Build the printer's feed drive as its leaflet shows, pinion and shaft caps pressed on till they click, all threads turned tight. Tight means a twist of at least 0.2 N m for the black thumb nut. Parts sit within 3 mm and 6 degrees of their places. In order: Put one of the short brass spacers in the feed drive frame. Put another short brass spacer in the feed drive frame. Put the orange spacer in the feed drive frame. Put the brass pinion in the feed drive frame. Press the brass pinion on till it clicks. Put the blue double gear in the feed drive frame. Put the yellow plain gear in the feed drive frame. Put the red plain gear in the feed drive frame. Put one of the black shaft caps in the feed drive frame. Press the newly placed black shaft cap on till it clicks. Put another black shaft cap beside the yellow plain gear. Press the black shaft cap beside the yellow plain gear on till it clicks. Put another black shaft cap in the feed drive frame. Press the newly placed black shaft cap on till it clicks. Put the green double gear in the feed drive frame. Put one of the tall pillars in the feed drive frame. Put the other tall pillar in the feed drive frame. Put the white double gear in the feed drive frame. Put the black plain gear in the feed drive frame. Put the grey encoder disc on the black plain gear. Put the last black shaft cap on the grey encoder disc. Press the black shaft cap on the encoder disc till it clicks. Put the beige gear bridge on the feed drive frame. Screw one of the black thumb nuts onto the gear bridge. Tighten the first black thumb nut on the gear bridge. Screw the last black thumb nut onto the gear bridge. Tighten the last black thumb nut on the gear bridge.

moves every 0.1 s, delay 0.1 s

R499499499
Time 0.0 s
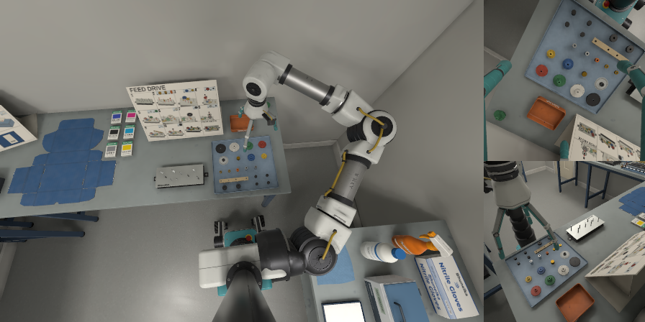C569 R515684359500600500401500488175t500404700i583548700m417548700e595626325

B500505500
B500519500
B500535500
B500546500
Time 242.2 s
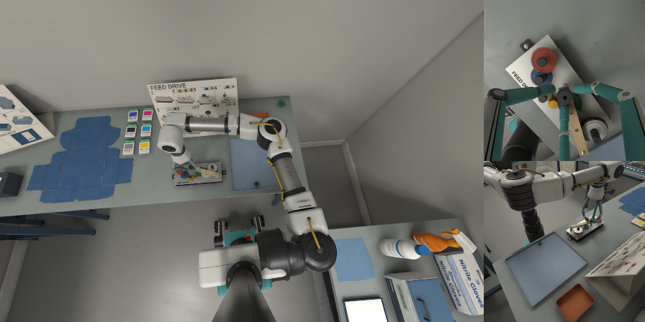C569 R440727333500600500575500566032t500477700i519511699m480511700e528654338

R499499499500422500500
R500499499500422500500
R500499499500421500500
R500499499500421500500
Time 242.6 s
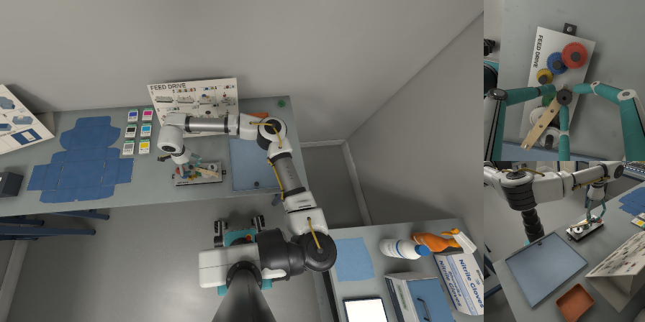C569 R440727333500600500497500600032t500477700i519511699m480511700e528654338

R499499499500422500500
R499499499500422500500
R499499499500426500500
R499499499500446500500
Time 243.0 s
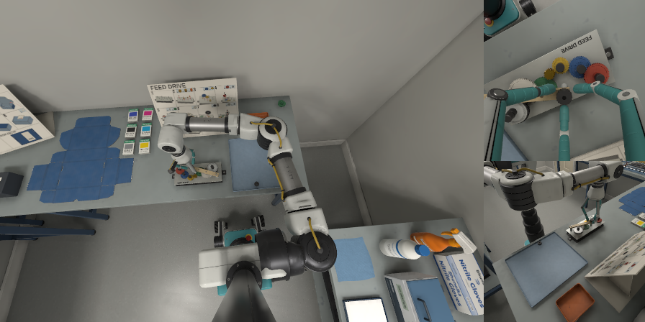C569 R440727333500600500421500562032t500477700i519511699m480511700e529653338

R499499499500469500500
hold
hold
hold
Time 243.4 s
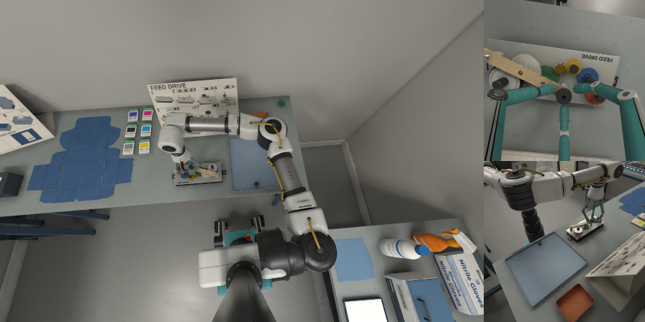C569 R440727333500600500404500529032t500477700i519511699m480511700e529653338

hold
R500500499500502500500t500505500i496498501m505497500
R500500499500504500500i491495501
R500499499500513500500t500505500i496497500m505497500
R499499499500525500500t500506500i495497500m505497500
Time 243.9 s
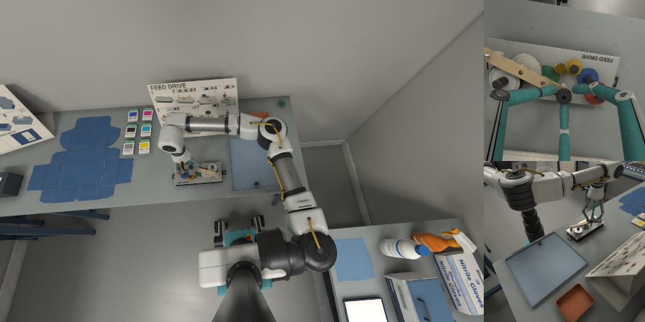C569 R440727333500600500405500531023t500482700i515509701m484509700e529654338

R499499499500543500500t500504499i493496498m506496498
R499499499500558500500t500509496i485492494m513492494
R499499498500568500500t500512495i482491492m515490493
R499499498500572500500
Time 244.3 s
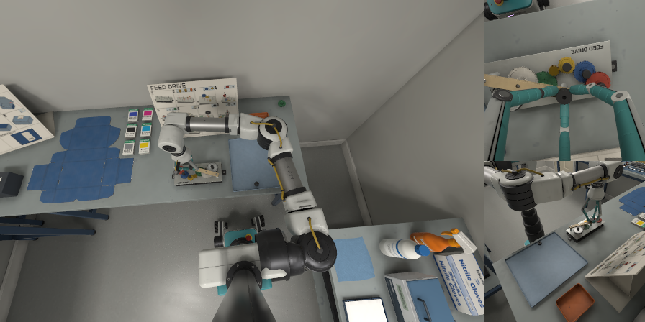C569 R440727333500600500430500572020t500483699i514507700m486509700e529654338

R499499498500573500500
R499499499500574500500i483492494
R499498499500574500500
R499498498500574500500
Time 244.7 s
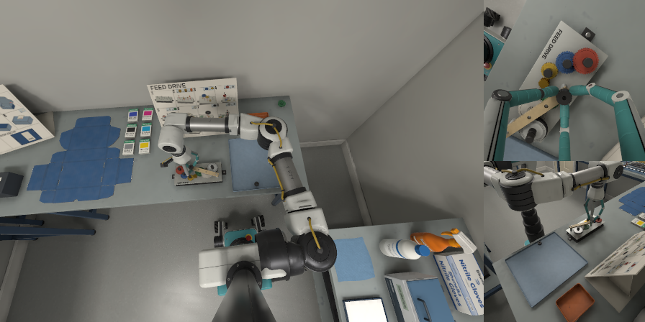C569 R440728333500600500505500600019t500484699i514508700m486509700e529654338

R499498498500574500500
R499498498500574500500
R499498498500574500500
R499499498500574500500t500512496i481490492m517488493
